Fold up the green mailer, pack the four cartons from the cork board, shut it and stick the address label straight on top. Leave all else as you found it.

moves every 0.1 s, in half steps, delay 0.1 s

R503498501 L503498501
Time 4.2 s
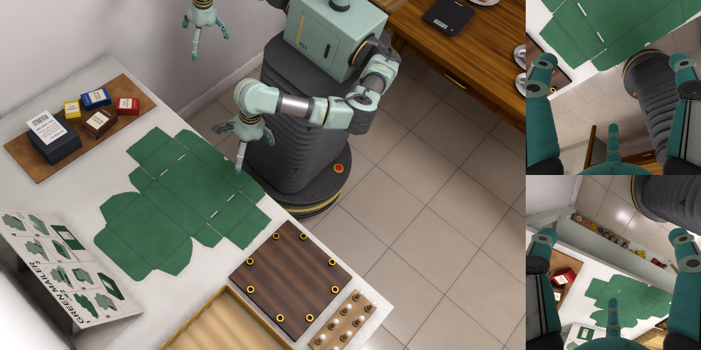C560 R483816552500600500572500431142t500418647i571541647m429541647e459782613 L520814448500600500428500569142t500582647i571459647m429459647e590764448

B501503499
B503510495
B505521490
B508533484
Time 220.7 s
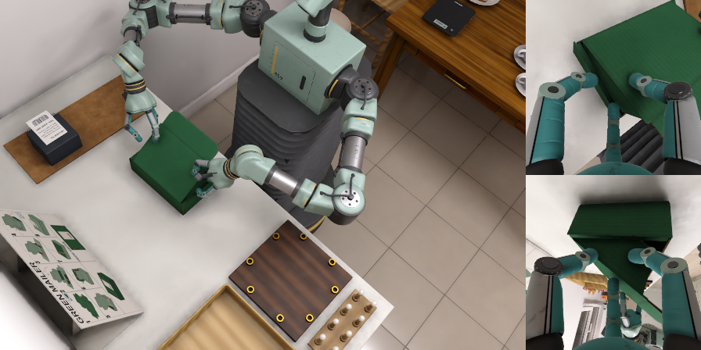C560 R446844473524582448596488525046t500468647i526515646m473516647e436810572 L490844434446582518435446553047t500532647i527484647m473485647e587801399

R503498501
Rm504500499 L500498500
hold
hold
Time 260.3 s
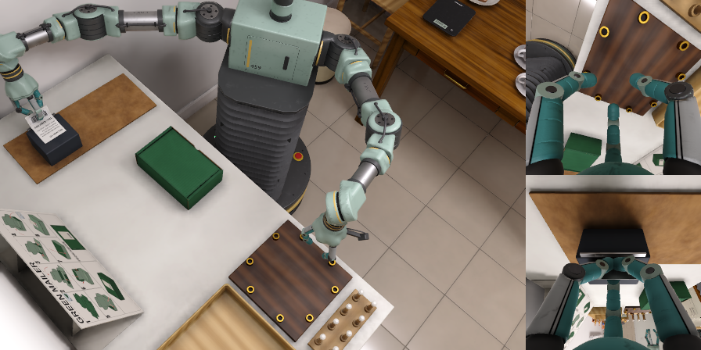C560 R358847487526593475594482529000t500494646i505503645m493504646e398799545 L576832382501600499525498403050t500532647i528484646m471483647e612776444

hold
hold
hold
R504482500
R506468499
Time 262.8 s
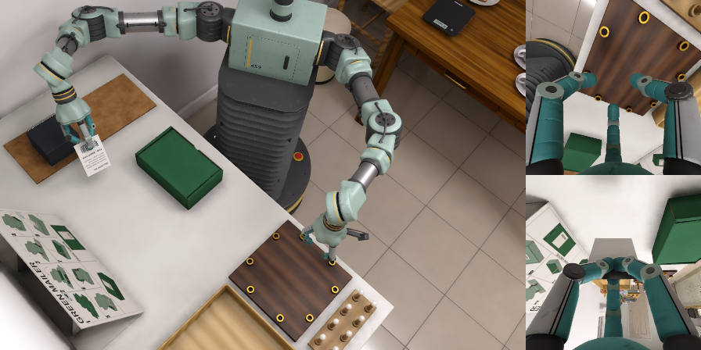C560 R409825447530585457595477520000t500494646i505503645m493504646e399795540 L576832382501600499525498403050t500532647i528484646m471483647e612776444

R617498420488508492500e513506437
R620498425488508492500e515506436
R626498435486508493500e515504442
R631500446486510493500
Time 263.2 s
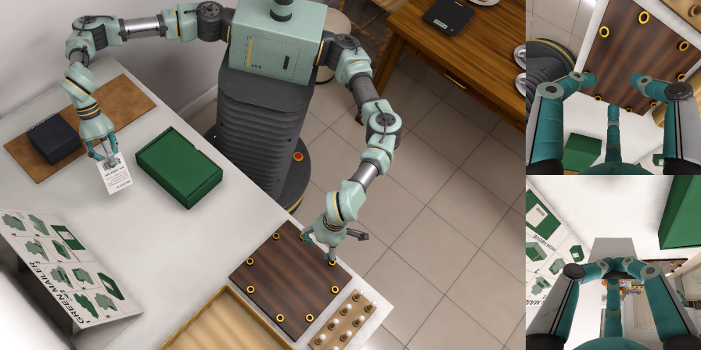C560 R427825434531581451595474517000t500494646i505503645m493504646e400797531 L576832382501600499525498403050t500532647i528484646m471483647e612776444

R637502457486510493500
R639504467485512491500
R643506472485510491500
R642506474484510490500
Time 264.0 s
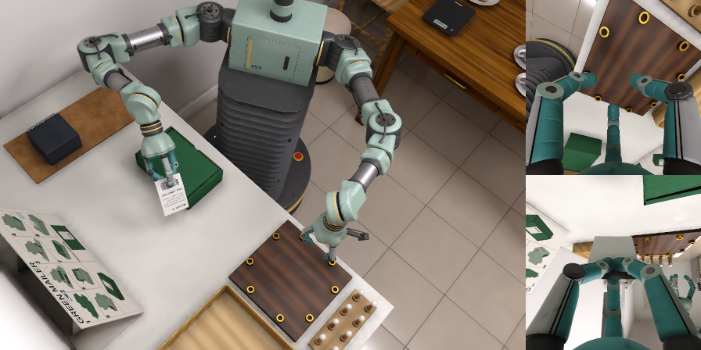C560 R469827422530570436594469511000t500494646i505503645m493504646e407800514 L577832382501600499525498403050t500532647i528484646m471483647e612776444

R644504473485510491500
R642504474484510490500
R642504474484512490500
R642506474484512490500
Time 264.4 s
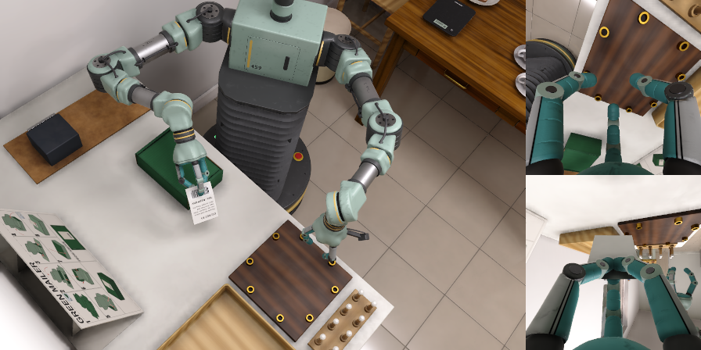C560 R491828417530563429593465508000t500494646i505503645m493504646e415803500 L577832382501600499525498403050t500532647i528484646m471483647e612776444

R642506474485512491500
R642506474483512492500
R642506474483512492500
R642506474485512491500
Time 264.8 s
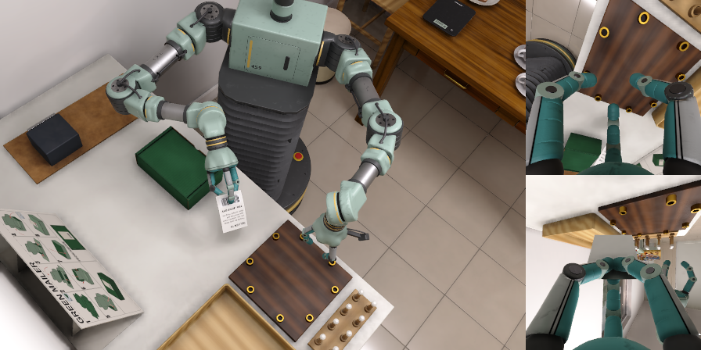C560 R513829412527556422592462505000t500494646i505503645m493504646e430808485 L577832382501600499525498403050t500532647i528484646m471483647e612776444

R642504474484512490500
R640506475484510490500
R640506475485510491500
R632506477485510491500
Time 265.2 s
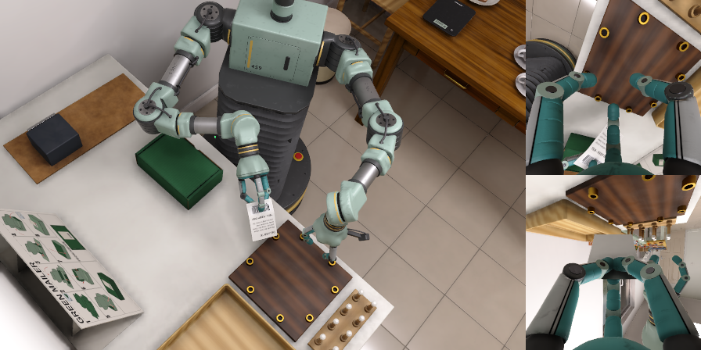C560 R535831407525548416590457502000t500494646i505503645m493504646e451815473 L577832382501600499525498403050t500532647i528484646m471483647e612776444

R599502485489508494500
R557500494
hold
hold
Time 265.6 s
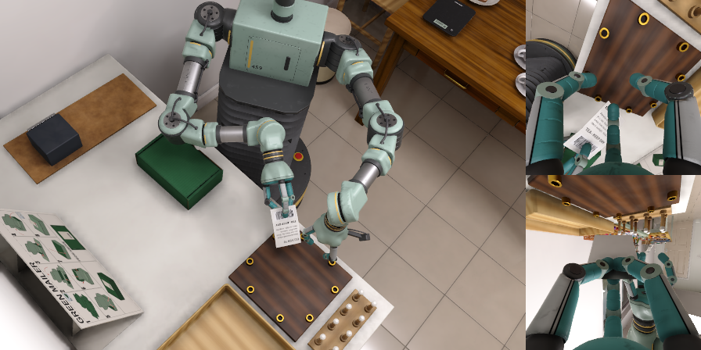C560 R550831404523543413589455501000t500494646i505503645m493504646e468820468 L577832382501600499525499403050t500532647i528484646m471483647e612776444

hold
hold
hold
hold
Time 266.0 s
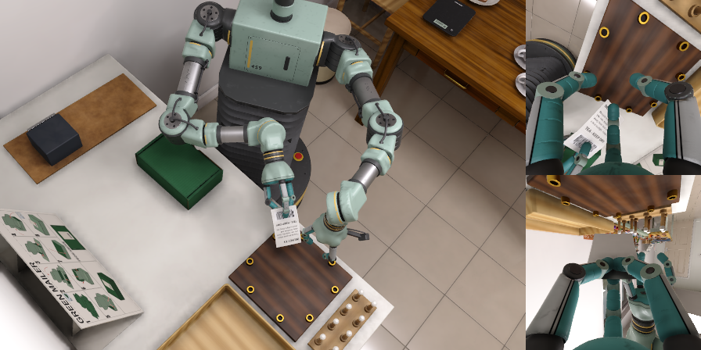C560 R550831404523542412589455501000t500494646i505503645m493504646e469820468 L577832382501600499525498403050t500532647i528484646m471483647e612776444

R497498503
R495498503
hold
hold
R497496503
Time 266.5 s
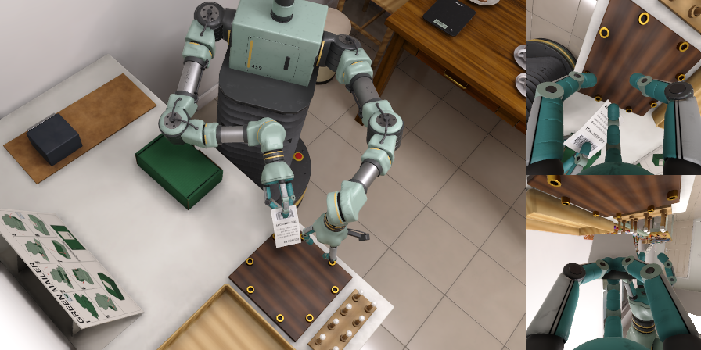C560 R550831404523542412589455501000t500494646i505503645m493504646e469820468 L577832382501600499525498403050t500532647i528484646m471483647e612776444

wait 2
B499501498
B498503491
B496506481
B494509469
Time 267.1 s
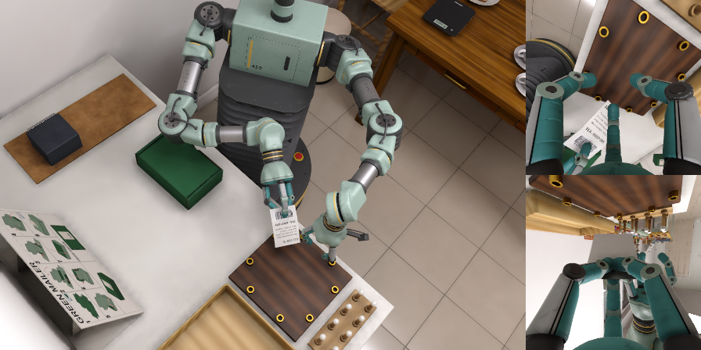C560 R549831404522543412589455501000t500494646i505503645m493504646e468820469 L576832381501600499524499403050t500532647i528484646m471483647e611776444

B491513459
B489516450
B488518442
B487520434
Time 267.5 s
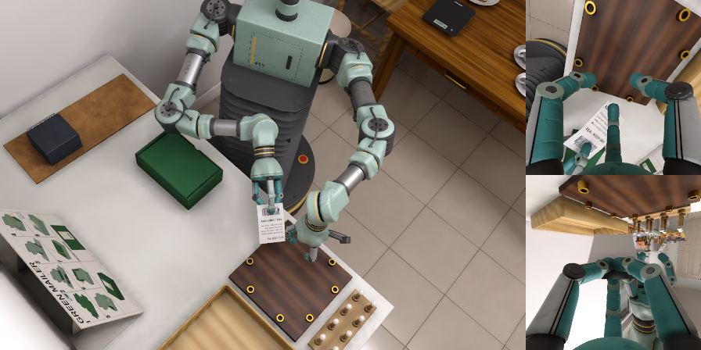C560 R538831407513542410589455491000t500494646i505503645m493504646e465820480 L562832381500600499514499401050t500532647i528484646m471483647e605776439

B485523428
B484525422
B483526418
B483527416
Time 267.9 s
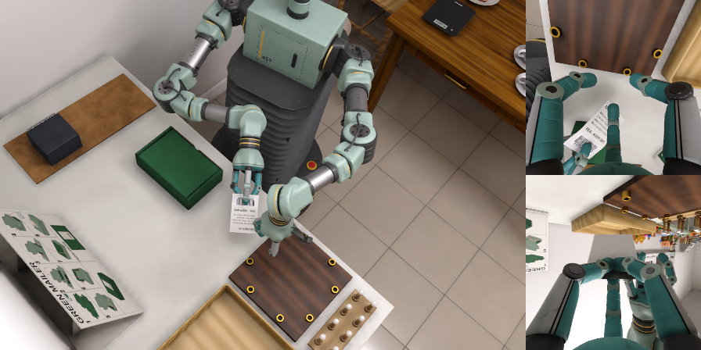C560 R519831415495542410585455473000t500494646i505503645m493504646e462820500 L538832384500600499494499400050t500532647i528484646m471483647e591776433

B483527415
B483527415
B483527416
B484526419
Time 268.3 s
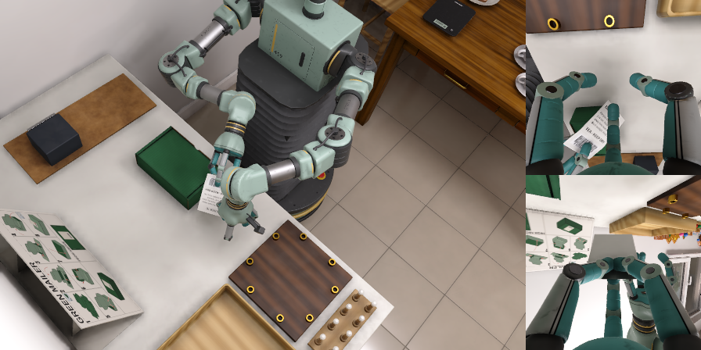C560 R499831429473542414576455454000t500494646i505503645m493504646e465820526 L510832395500600499470499405050t500532647i528484646m471483647e573776429

B485525423
B486522429
B486520436
B488517444
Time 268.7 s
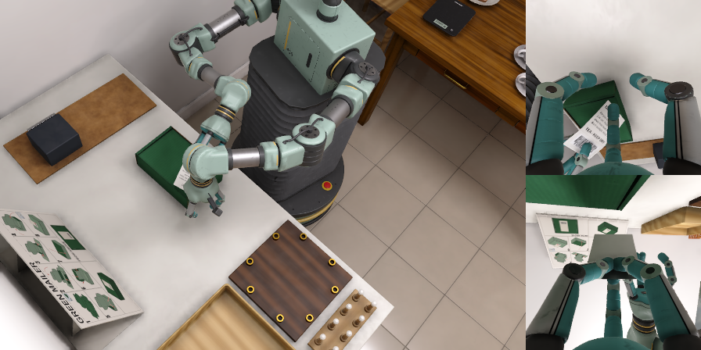C560 R485831445455542422564455438000t500494646i505503645m493504646e472820547 L488832410500600499450499414050t500532647i528484646m471483647e556776430

B490515452
B492512462
B494509472
B496505483
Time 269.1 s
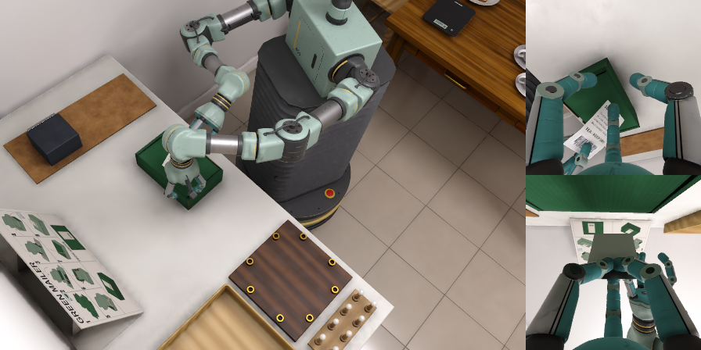C560 R477831458444542429555455430000t500494646i505503645m493504646e479820560 L475832422499600499438498422050t500532647i528484646m471483647e546776432

hold
hold
hold
hold
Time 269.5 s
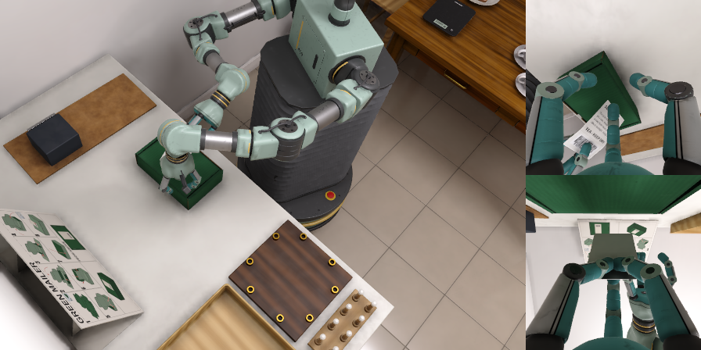C560 R476831460442542431553455428000t500494646i505503645m493504646e481820563 L473832425499600499435498424050t500532647i528484646m471483647e544776433

hold
R495512504500502500500 L495508518
R490528507500504500500 L486518531
R489542509500506500500 L479530545498502501500
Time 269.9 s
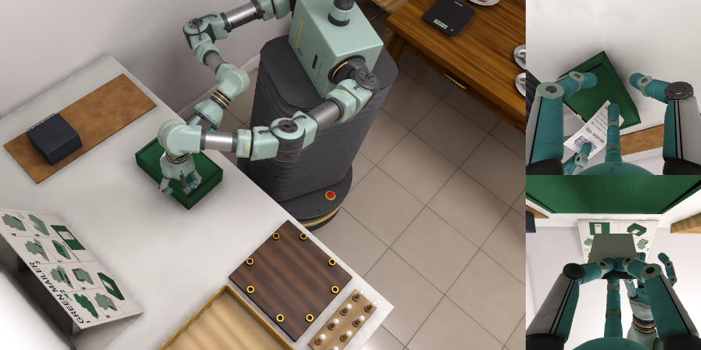C560 R476832460442542431553455428000t500494646i505503645m493504646e481820563 L473832425499600499436498423050t500532647i528484646m471483647e544776433

R492548510 L476532548
R499546512 L476534548
R505544511 L476532548499502503500
R510542513 L476534548
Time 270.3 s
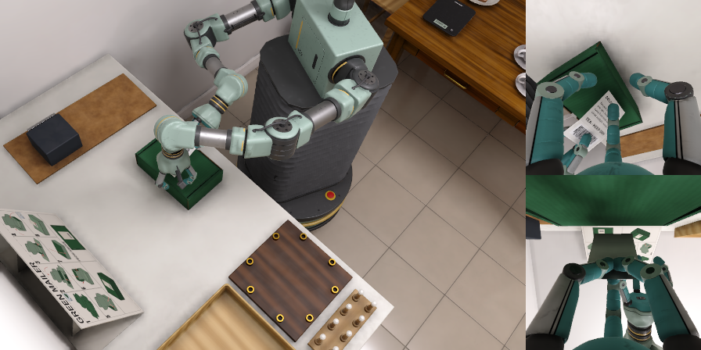C560 R474839461440543432551455427000t500494646i505503645m493504646e482825564 L469837431499600498435498424050t500532647i528484646m471483647e541779435

R511538515 L476534548499502503500
R511536515 L476532548
R510532513 L476532548496502502500
R509532511e504518509 L476532548
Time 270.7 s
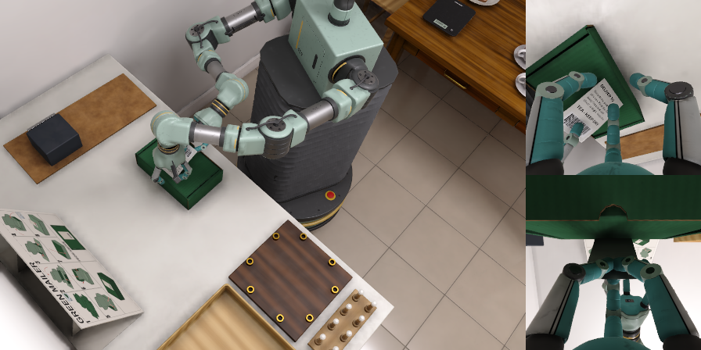C560 R475845463440542432551455427000t500494646i505503645m493504646e483830566 L465843438498600498434497425050t500532647i528484646m471483647e537783438

R509528509e503514507 L477532546
R508520507e503508505 L485524534
R504510505 L492512521
L498502510501500502500
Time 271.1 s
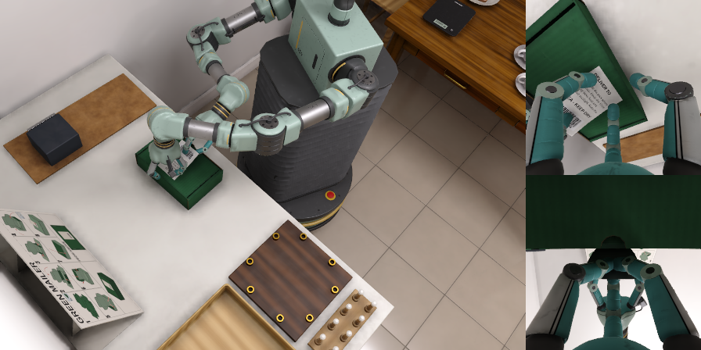C560 R476850464440542432551455427000t500494646i505503645m493504646e484833568 L461848445498600496434496425050t500532647i528484646m471483647e533786442

hold
hold
hold
hold
